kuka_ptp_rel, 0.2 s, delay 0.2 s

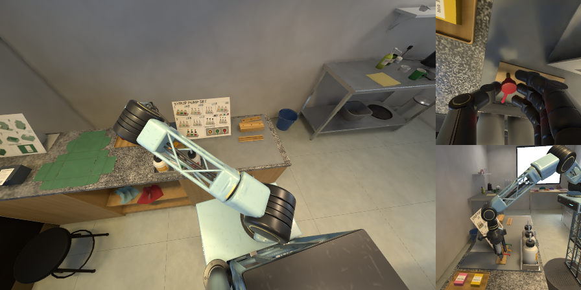R joints -49 67 -34 71 38 63 92, 728 397 79, -17 -7 -98, 11 -99 5, 28, tips 0 -26 175, 30 21 177, 0 26 178, -30 19 177. Torso joints 658. Base. Camera 10 185 939, 56 -15 -81, -26 -97 0

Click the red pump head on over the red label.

GRIP(13.4)
